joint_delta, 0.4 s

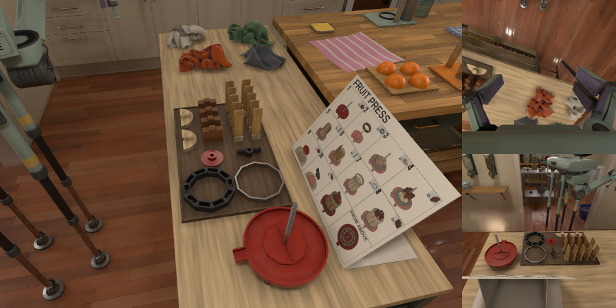R joints -74 117 48 109 47 114 125, 538 48 296, 0 0 -100, 0 100 0, 120. Torso joints 618. Base. Camera 333 -1114 702, 36 60 -71, 86 -51 0

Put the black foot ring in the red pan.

R501501501500500500500501 B512462494
